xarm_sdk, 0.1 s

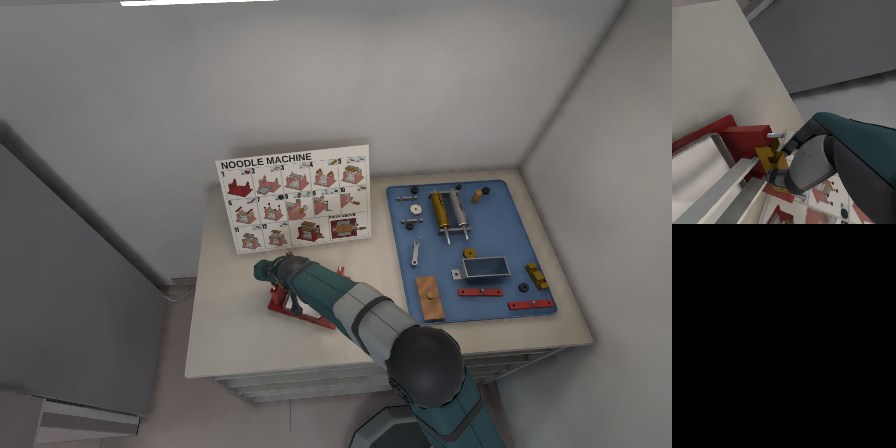R 690 66 106, 23 -42 -88, 71 69 -14, 9, tips 16 28 124, 15 60 126, 6 45 63. Base. Camera 267 179 1012, 43 -30 -85, -57 -82 0
arm.set_servo_cartesian([690.0, 65.6, 105.8, -170.9, 27.1, 138.0])
arm.set_gripper_position(84)
arm.move_thumb(16.0, 28.2, 124.4)
arm.move_index(15.5, 60.2, 125.6)
arm.move_middle(6.1, 45.2, 62.6)
base.move(0.0, 0.0, 0.0)

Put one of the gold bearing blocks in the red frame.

arm.set_servo_cartesian([689.5, 64.8, 104.8, -170.8, 27.0, 138.0])
arm.set_gripper_position(0)
arm.move_thumb(16.1, 30.2, 123.9)
arm.move_index(16.0, 58.3, 125.1)
arm.move_middle(6.1, 45.2, 62.5)
